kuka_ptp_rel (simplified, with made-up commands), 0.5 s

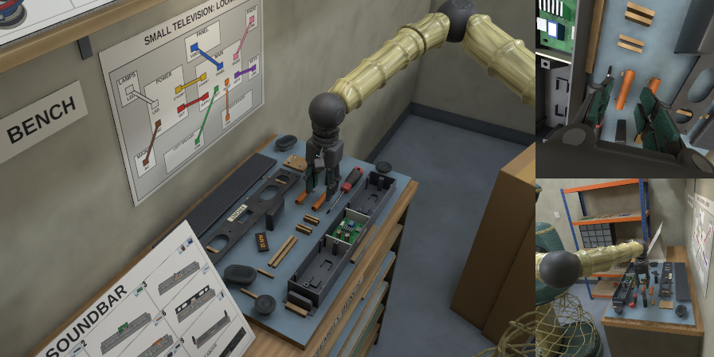R joints 113 55 62 113 99 77 -15, 679 -272 75, -1 1 -100, 93 -36 -1, 45. Torso joints 570. Base. Camera 631 727 897, 15 -77 -62, -98 -18 -1

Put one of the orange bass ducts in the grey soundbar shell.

PTP_REL {A1 -2.28, A2 0.09, A3 -0.11, A4 0.08, A5 -1.96, A6 -1.44, A7 0.45}
GRIP(25.8)
